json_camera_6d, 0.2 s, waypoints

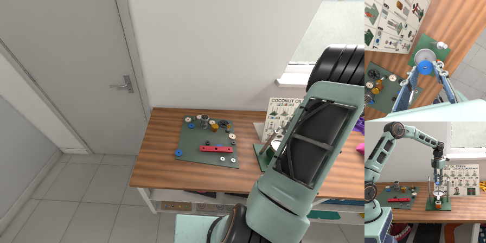R 544 63 690, 0 70 71, 62 56 -55, 45. Base. Camera 737, 0 -70 -71
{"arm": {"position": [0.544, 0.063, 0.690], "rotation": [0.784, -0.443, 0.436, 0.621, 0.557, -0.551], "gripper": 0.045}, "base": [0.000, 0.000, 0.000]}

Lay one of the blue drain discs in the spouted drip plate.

{"arm": {"position": [0.544, 0.085, 0.713], "rotation": [0.778, -0.448, 0.440, 0.628, 0.553, -0.547], "gripper": 0.041}, "base": [0.000, 0.000, 0.000]}
